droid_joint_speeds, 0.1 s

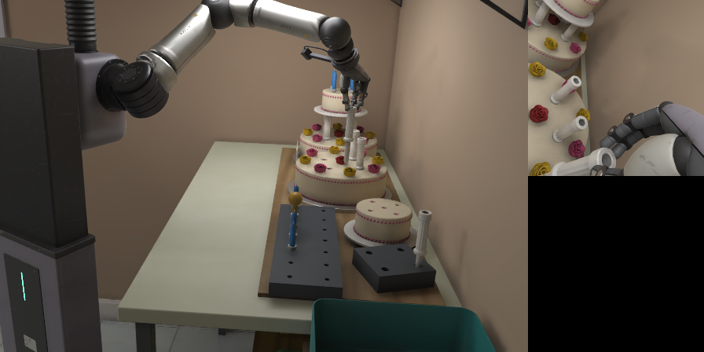R joints 129 4 -78 88 87 -70 -82, 434 -508 283, 0 0 -100, 97 -23 0, 16, tips 13 26 104, 20 54 105, 5 56 105, -8 36 47. Torso joints 773. Base. Camera -799 -1044 547, 80 51 -32, 54 -84 3

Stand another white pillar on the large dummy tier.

[-0.08, -0.28, 0.26, -0.17, 0.03, -0.08, -0.02, 0.99, 0.000, 0.000, 0.000, 0.000, 0.000, 0.000, 0.000, 0.000, 0.000, 0.000, 0.000, 0.000, -0.004, 0.000, 0.000, 0.00]
